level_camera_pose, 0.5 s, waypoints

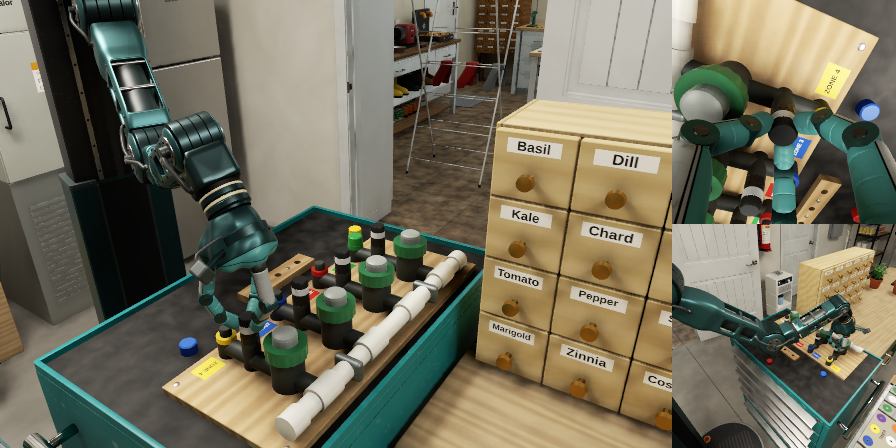R -136 421 612, 0 100 0, -70 0 72, 19, tips 0 -19 152, 15 9 152, -14 8 151. Base. Camera 504, -2 42 91, 100 4 0
R466605403500600500430500572019t500500500i500500500m500500500 B500500500

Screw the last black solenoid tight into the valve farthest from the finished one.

R466605403500600500432500573022t500498500i502501500m498500500
